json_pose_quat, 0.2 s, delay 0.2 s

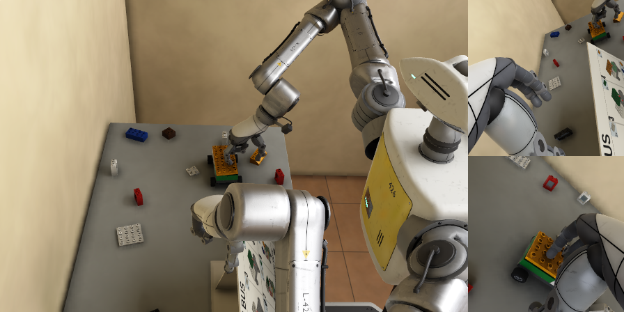R 386 -369 81, -7 -1 -100, 99 10 -7, 43, tips 12 11 130, 17 93 132, 7 47 80, -11 44 71. L 476 181 371, 0 0 -100, -45 89 0, 67, tips 12 -9 134, 25 -92 136, 7 -92 135, -11 -43 71. Base. Camera 511 738 1076, -6 -75 -66, -100 3 6
{"right": {"position": [0.386, -0.369, 0.081], "rotation": [0.022, -0.670, -0.741, 0.025], "gripper": 0.043, "thumb": [0.012, 0.011, 0.130], "index": [0.017, 0.093, 0.132], "middle": [0.007, 0.047, 0.080], "ring": [-0.011, 0.044, 0.071]}, "left": {"position": [0.476, 0.181, 0.371], "rotation": [0.001, -0.230, 0.973, 0.002], "gripper": 0.067, "thumb": [0.012, -0.009, 0.134], "index": [0.025, -0.092, 0.136], "middle": [0.007, -0.092, 0.135], "ring": [-0.011, -0.043, 0.071]}, "base": [0.000, 0.000, 0.000]}

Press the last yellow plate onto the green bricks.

{"right": {"position": [0.387, -0.367, 0.053], "rotation": [0.026, -0.670, -0.741, 0.028], "gripper": 0.042, "thumb": [0.012, 0.010, 0.130], "index": [0.016, 0.090, 0.132], "middle": [0.007, 0.047, 0.079]}, "left": {"position": [0.478, 0.183, 0.370], "rotation": [0.000, -0.230, 0.973, 0.002], "thumb": [0.011, -0.009, 0.134]}}
